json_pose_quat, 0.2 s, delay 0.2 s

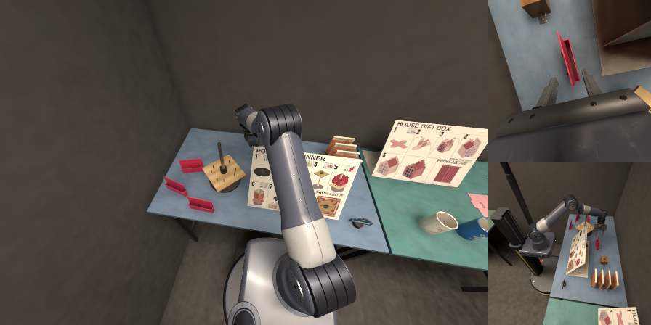R 610 183 118, 2 -37 -93, -100 -7 0, 49. Base. Head 10 53. Camera 15 167 772, 59 10 -80, 17 -99 0
{"arm": {"position": [0.610, 0.183, 0.118], "rotation": [0.128, 0.718, -0.670, 0.136], "gripper": 0.049}, "base": [0.000, 0.000, 0.000], "head": [0.167, 0.922]}

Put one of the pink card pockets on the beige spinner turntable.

{"arm": {"position": [0.611, 0.165, 0.070], "rotation": [0.126, 0.718, -0.671, 0.136], "gripper": 0.022}}
